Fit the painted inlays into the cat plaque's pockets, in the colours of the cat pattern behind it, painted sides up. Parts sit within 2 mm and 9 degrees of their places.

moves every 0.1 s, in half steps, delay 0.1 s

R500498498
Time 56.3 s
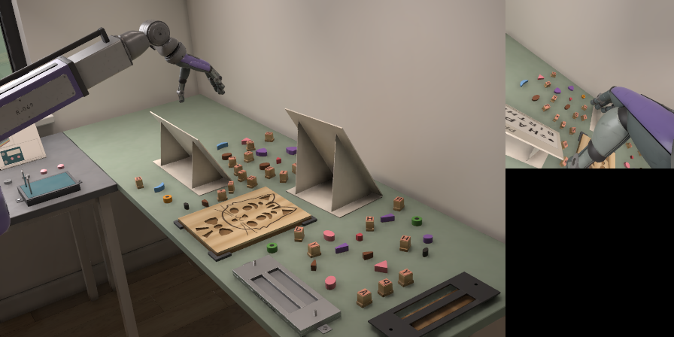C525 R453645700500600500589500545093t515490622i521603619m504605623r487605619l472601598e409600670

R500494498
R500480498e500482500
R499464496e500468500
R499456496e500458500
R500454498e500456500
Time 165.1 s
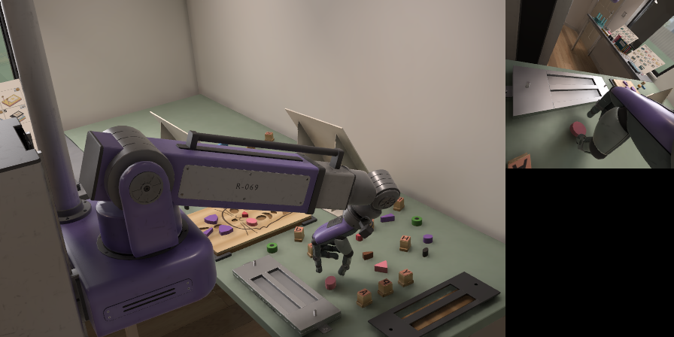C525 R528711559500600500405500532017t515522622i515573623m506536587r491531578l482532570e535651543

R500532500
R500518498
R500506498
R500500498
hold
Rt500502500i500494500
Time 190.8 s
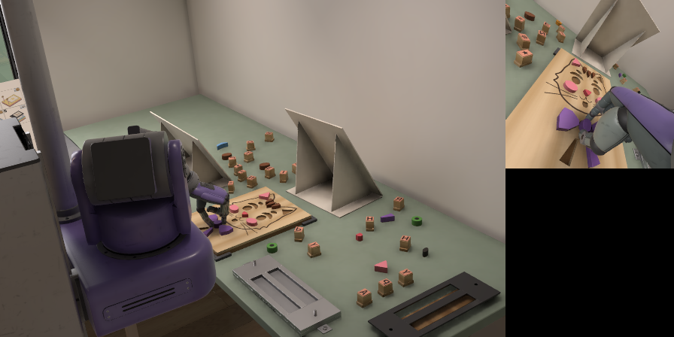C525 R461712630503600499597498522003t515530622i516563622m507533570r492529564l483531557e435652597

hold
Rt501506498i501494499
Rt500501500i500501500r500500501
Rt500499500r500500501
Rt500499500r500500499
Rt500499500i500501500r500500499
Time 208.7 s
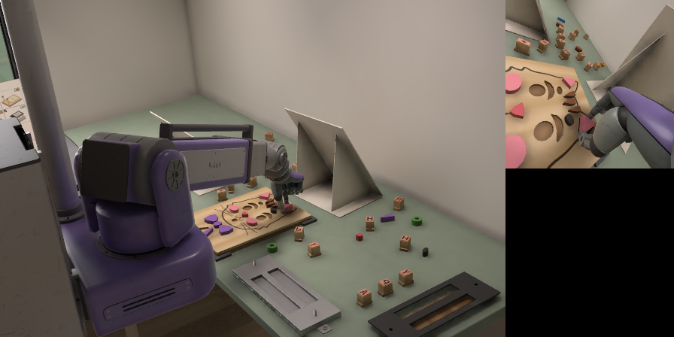C525 R506711642501600501534499594007t516528621i515567622m507533570r492529564l483531556e489651593

R500508498
R500506498
hold
hold
hold
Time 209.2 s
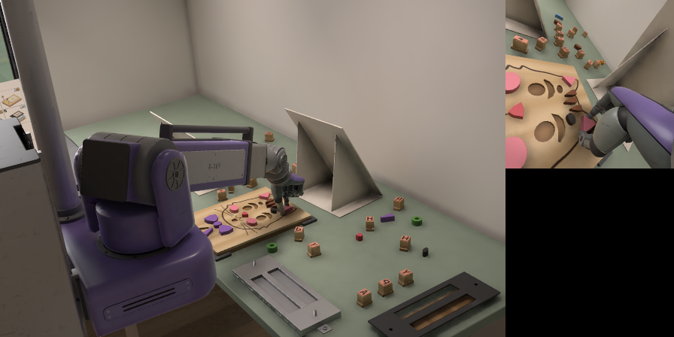C525 R506712642501600501535499594007t516528621i515567622m507533570r492529564l483531556e489653593

R500498498500500502500t500505499i501495499r500500499
Rt500501500i500501500r500499500
Rt500499500r499500500
Rr500501500
Rt500499500i500501500r500501500
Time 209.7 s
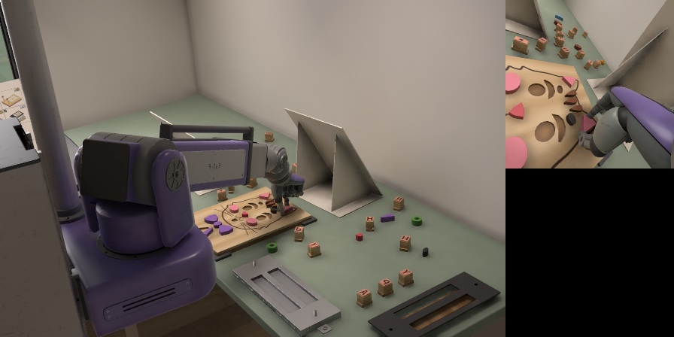C525 R506712642500600501535499594009t515527622i515569622m507533570r492529564l483531556e489653593

R502496500t500498500r500500499
R501480498t501497500i500502500
R505462495500498500500m500500501r500499500
R520446481500488498500t500496500i500503500m500502505r500499505l500500502
R543438465500476498500m500501510r499501510l500500508
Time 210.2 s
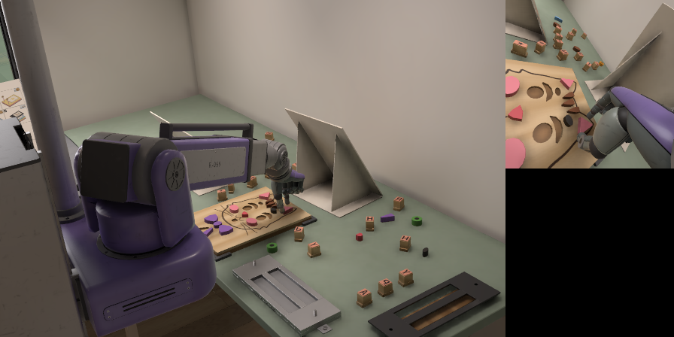C525 R507707641500600501534499594013t516524622i515571622m507533570r492529565l483531556e491647592

R567452446498462500500i500502500m500500510l500500509
R584472433499452502500i500502500m500502509r499502507l499502510
R593488427500446502500r500501503l500501503
R594496425500446500500m499503505r500501502l500501502
R595500427500446500500r500501502l500501502
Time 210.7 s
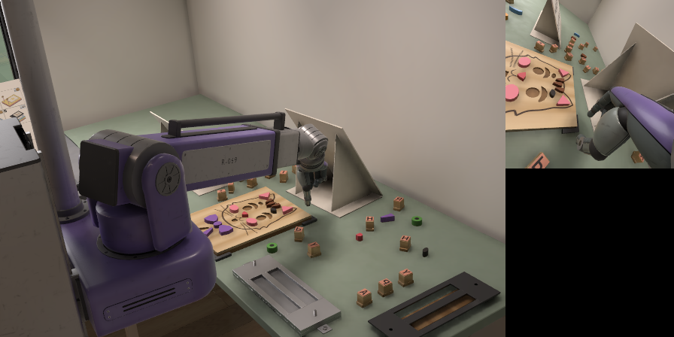C525 R526698626500600501495499600019t516521622i515574623m507535583r491530576l482532567e518641579

R597500426500446500500l500501504
R601500427498448500500m500500501l500501502
R601500427498450500500m500500501l500500502
R601500427498450500500
R599500428498450500500
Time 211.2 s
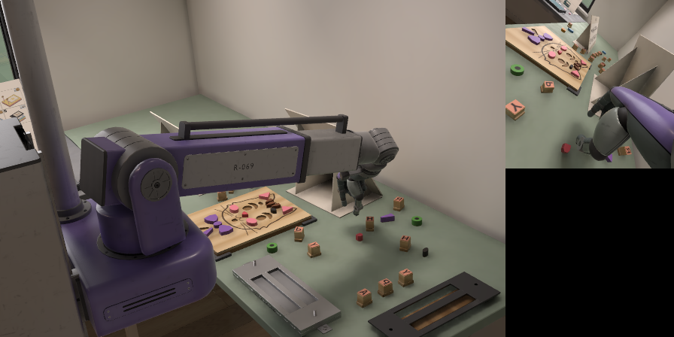C525 R552698607500600502450499587020t516521622i515574623m506536586r491531578l482532570e552642570

R600500429496450501500
R600502429496452499500
R598506430498452499500
R591512434498454499500
R573524447496462499500
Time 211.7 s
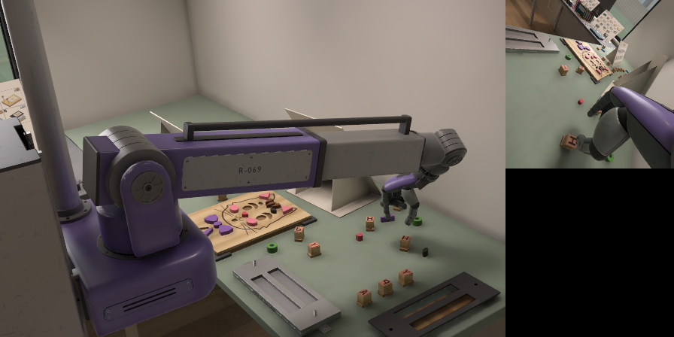C525 R578699590500600502418499557020t516521622i515574623m506536587r491531579l482532570e583644565

R556534459496472499500
R531536476498484500500
R512530489
R501516496
R500504498498500499500
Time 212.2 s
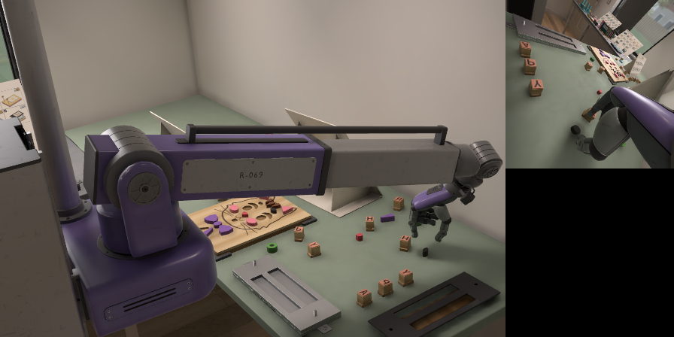C525 R588707582499600501409499542020t516521622i515574623m506536587r491531579l482532570e592651564

hold
hold
R498516499t500501500i500501500
R498534499t500504500i500498500
R498538500500502500500
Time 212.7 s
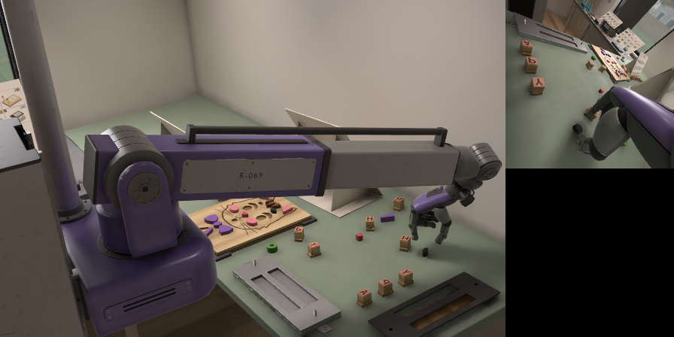C525 R588710582500600500409500542019t516521622i516575623m506536587r491531579l482532570e592654564

R498532500t499504500
R500518498t499503500
Ri499498500
hold
hold
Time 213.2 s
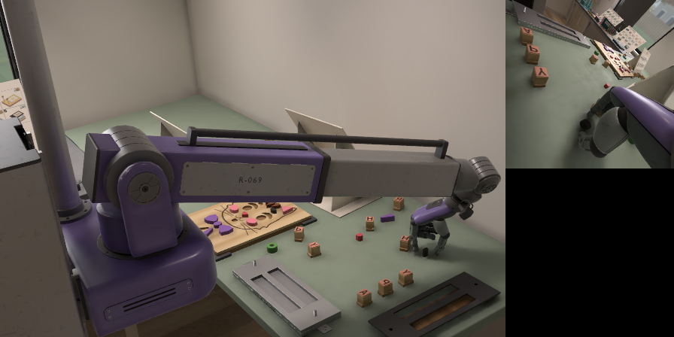C525 R588716582500600500409500542012t515527622i515571623m506536587r491531579l482532570e592658564

R498498499i500499500
Ri500499500
Rt500502500i500497500
Rt500505500i500494500
Rt500508500i501492499
Rt500509500i501491499
Rt500503500i501493499
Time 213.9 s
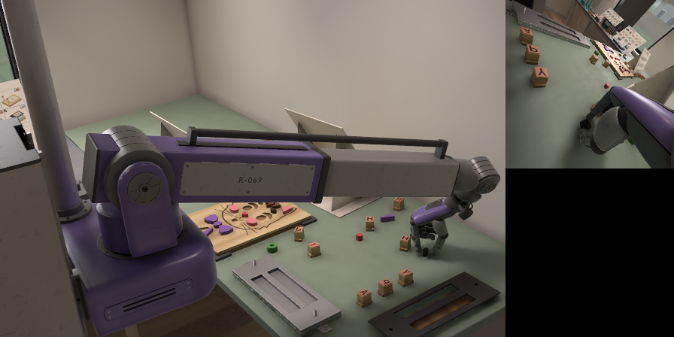C525 R588716582500600500409500542000t515534622i516562622m506536587r491531579l482532570e592658564

Rt500503500
Ri499503500
Rt501508498i500499500m500499498r500499497l501500499
Rt502511496i501494499m500498496r500499496l501499496
Rt501510496i501490498m500498496r500499496l502499496
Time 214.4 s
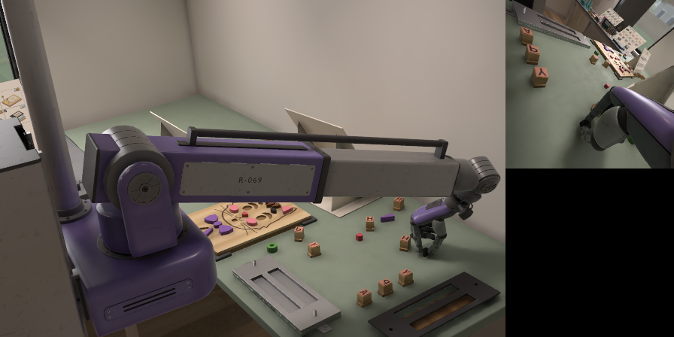C525 R588716582500600500409500542000t515538621i516561622m506535585r491531577l482532569e592658564

Rt501511496i502488497m501498496r500499496l502499496
Rm501498496r500499496l502500496
Rt501512496m500499496r500499496l501499496
Rm500499496r500499496l501499496
Rm500499496r500499496l500499496
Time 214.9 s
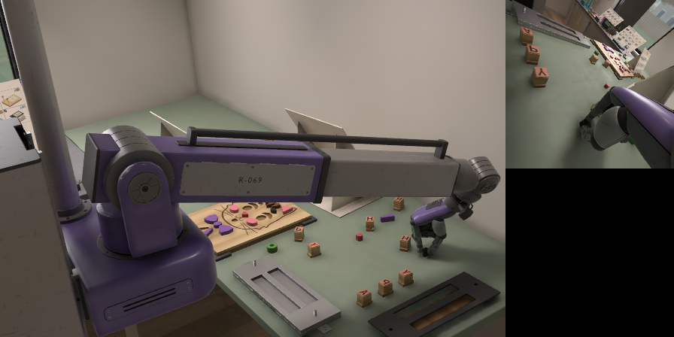C525 R588716582500600500409500542000t515538621i516560622m507533579r492529571l484530562e592658564

R500496498m500499496r500499496
R498480499m500499496r500499496l500501498
R496460501502502500500m500499496r500500496
R482436511502510500500m500499496r500500496l500501499
R465422523500522500500
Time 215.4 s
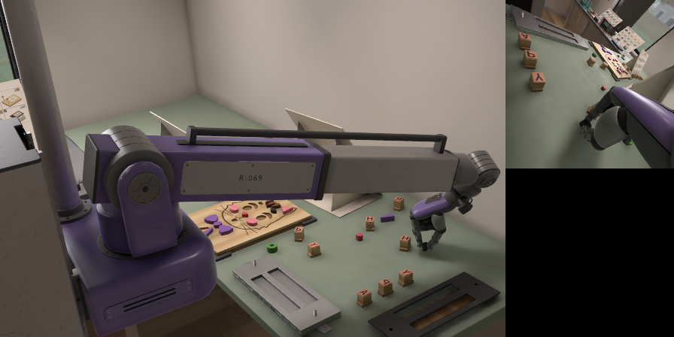C525 R586708583500600500411500545000t515538622i516560622m507532573r492528566l483531558e590652564

R438434542500538500500m500500497r500500497
R418458560500554500500
R406480569500562502500
R404492570502564501500
R402498570502564501500
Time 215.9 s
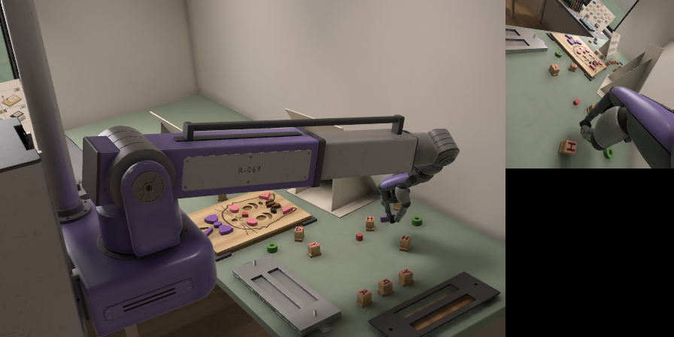C525 R566698599500600499440500580000t515538622i516560622m507532570r492528565l483531557e564642567

R400498571502564501500
R401498572502564501500
R401500572504562499500
R400500571504562499500
R400498571504562499500
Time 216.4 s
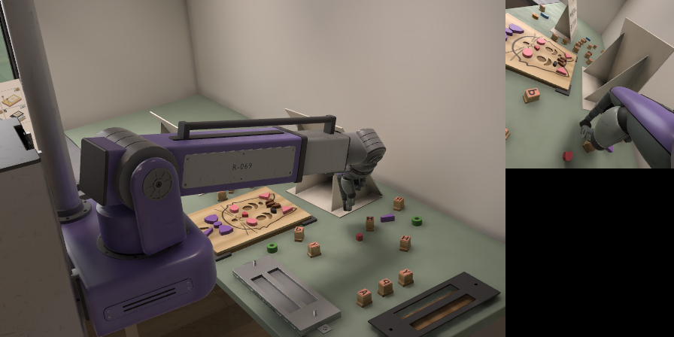C525 R540699618499600500493500600000t515538621i516560622m507532570r492528565l483531557e528642574

R401498572504562499500
R401498572504562499500
R401498572502562500500
R399498575502562500500
R402500576501562498500
